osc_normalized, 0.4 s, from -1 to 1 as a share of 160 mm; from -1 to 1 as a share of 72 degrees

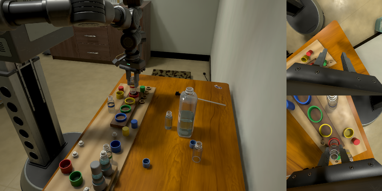R 479 68 96, -1 0 -100, -96 27 0, 29. L 420 267 146, -1 -1 -100, 71 71 -1, 46. Base. Camera 794 -728 590, -26 79 -55, 95 31 -2

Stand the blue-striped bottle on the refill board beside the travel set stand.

[0.003, 0.018, -0.099, 0.000, 0.000, 0.000, 0.57, 0.000, 0.151, -0.102, 0.000, 0.000, 0.000, 0.16, 0.000, 0.000, 0.000]
